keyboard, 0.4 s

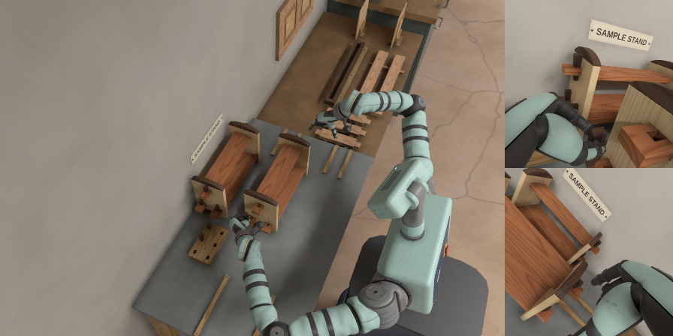R 226 1271 1123, 0 100 0, -91 0 42, 60, tips 12 -10 103, 13 89 104, 5 36 62. L -62 1413 851, 38 55 74, 90 -2 -44, 0, tips 13 -30 104, 13 -48 105, 5 -37 55. Base. Camera 2363, -2 80 60, 100 3 0

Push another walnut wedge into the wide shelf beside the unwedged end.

R> x1 L> d7 f13 w11 i2
